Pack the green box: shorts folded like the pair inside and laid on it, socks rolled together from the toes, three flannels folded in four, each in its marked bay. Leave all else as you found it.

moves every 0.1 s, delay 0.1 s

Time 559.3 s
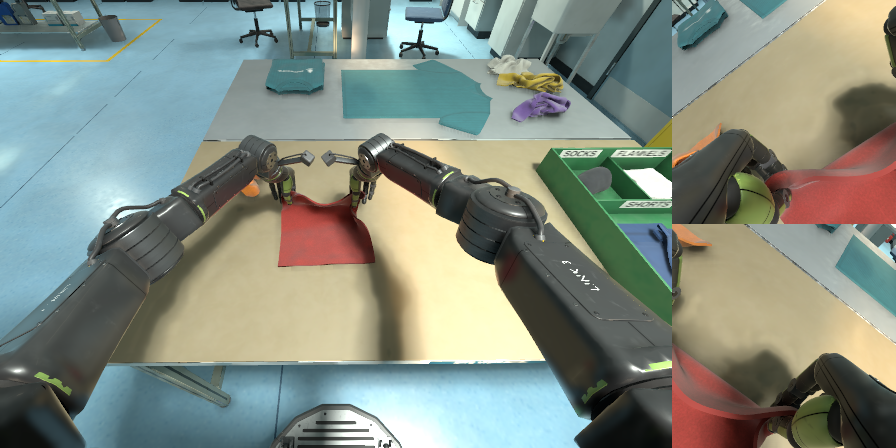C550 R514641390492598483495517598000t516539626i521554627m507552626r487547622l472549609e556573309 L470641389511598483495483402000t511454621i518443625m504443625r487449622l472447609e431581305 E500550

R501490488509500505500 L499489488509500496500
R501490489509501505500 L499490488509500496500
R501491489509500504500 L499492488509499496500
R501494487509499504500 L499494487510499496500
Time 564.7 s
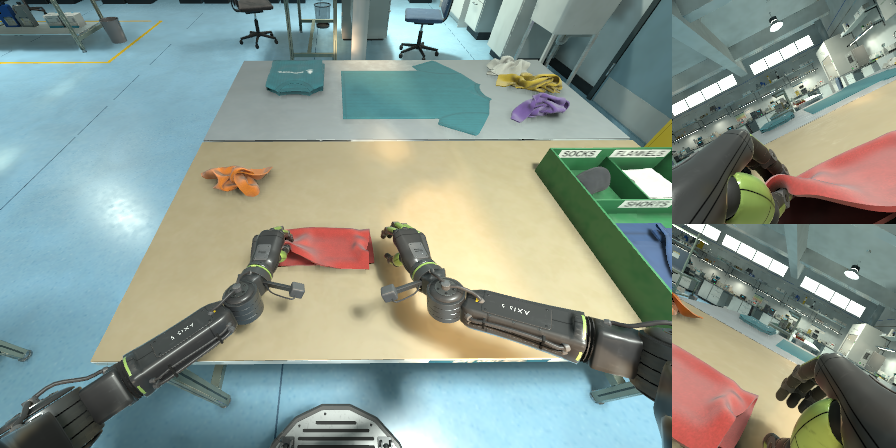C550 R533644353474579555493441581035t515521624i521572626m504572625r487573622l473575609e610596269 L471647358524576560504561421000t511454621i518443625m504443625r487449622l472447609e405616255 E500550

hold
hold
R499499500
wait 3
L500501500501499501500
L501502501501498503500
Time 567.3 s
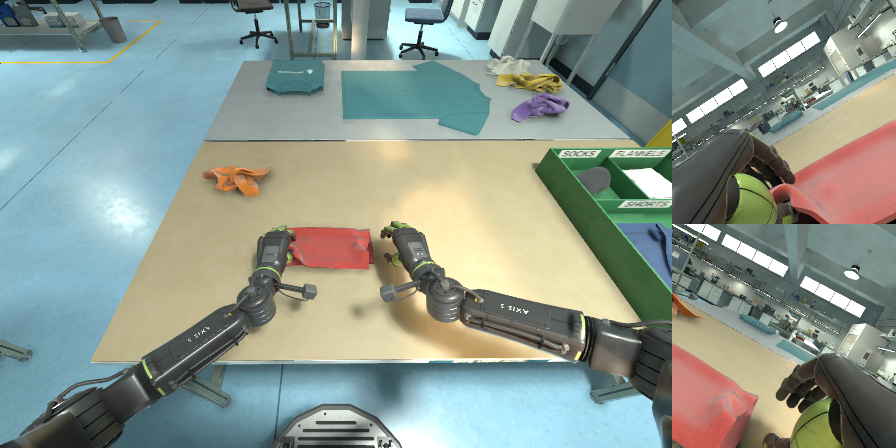C550 R533644354474579556493441581035t515521624i521572626m504572625r487573622l473575609e609596270 L471650359514575564504564424016t515469625i521438625m504438625r487438622l472436609e411619256 E500550

hold
Lt500503500i500496500m500497500r500497500l501497500
hold
hold
Lm500499500l500499500
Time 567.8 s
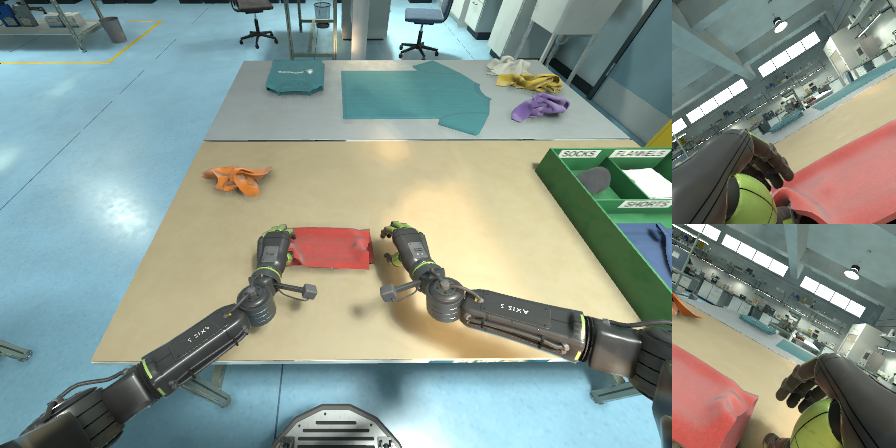C550 R533644354474579556493441581035t515521624i521572626m504572625r487573622l473575609e609596270 L471650359514575564504564424023t515472625i521434625m504434625r487434622l473432609e411619256 E500550

hold
hold
hold
hold
L499500500
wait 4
R501495499498498498500t500498500i500503500m500502500r500502500l500502500 L497496494t500501500m500499500r500499500l500499500e493497499
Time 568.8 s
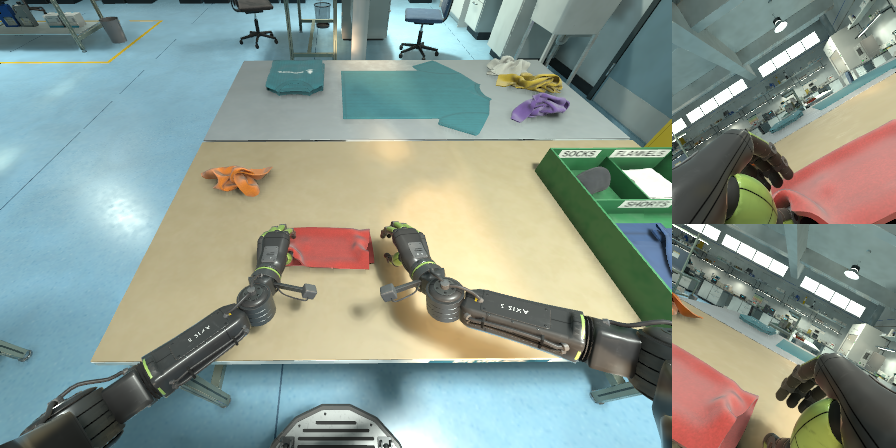C550 R533644354474579556493441581035t515521624i521572626m504572625r487573622l473575609e609596270 L471650360514575564504564424026t515473625i521432625m504433625r487432622l473430609e411619256 E500550

R503492500497495497500t500495500i500505500m500505500r500505500l500505500 L493494488t500502500i500498500m500498500r500498500l500498500
R504490500496494497500 L491493486
R504490500496494497500t500495500i500505500m500505500r500505500l500505500 L491493486t500503500i500498500m500498500r500498500l500498500
R503490500496494496500i500503500 L492492486
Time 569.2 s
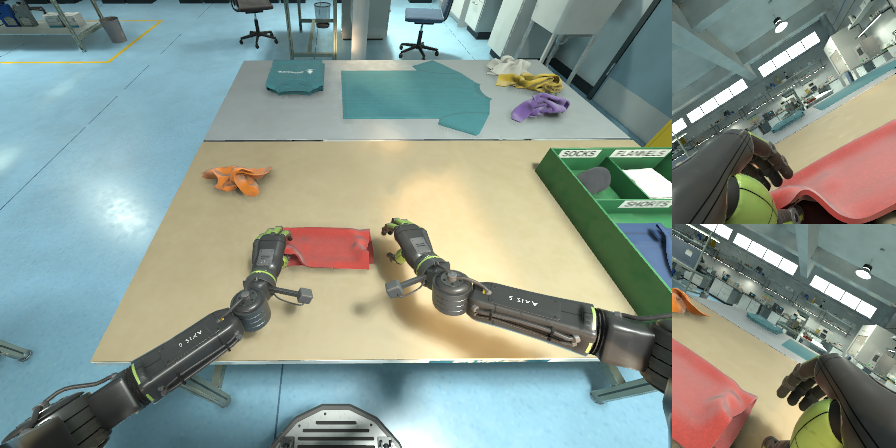C550 R534642354474582551487445582043t515518624i521576626m504576625r487577622l473579610e612592271 L469648356514575564504564424029t515475625i521431625m504431625r487431622l473429609e407618253 E500550

R503491500496493496500t500496500i500504500m500504500r500504500l500504500e507479509 L492492487t500503500i500498500m500497500r500497499l500497500
R500490502496491495500 L488489490498502501500i500498500
R498489504495489494500t500496500i500504500m500504500r500504500l500503500 L486485492496504502500t500503500i500496500m500496500r500496500l500496500
R495489505495488494500 L485482493496505502500
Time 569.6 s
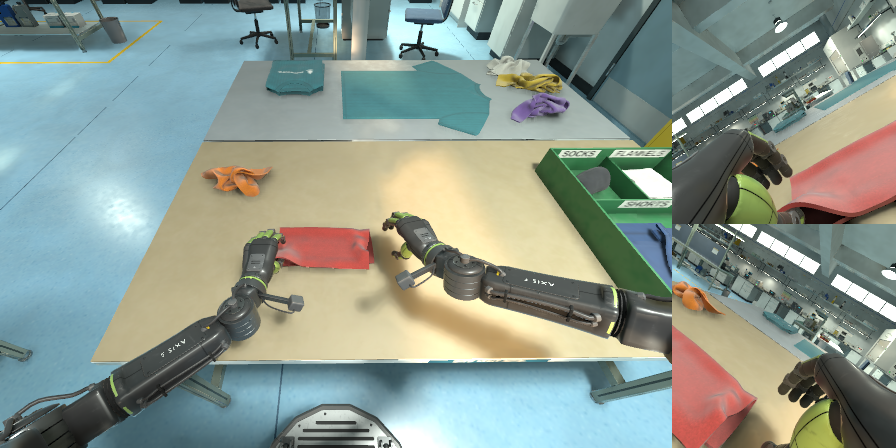C550 R535638354474586543474451583052t515513624i521581626m504581625r487581622l473584610e615584275 L465645351514576563503563423034t515478625i521429625m504428625r487428621l473426609e401615250 E500550

R495489505496488494500t500496500i500504500m500504500r500504500l500503500 L485483493496505502500t501504500i500497500m500497500r500497500l500497500
R495489505496487494500 L485483493495504502500i500498500m500498500
R495489505495487493500t500496500i500504500m500504500r500504500l500504499 L485482493495504502500t500504500i500497500m500497500r500497500l500497500
R495489505495488493500 L485482493496505502500
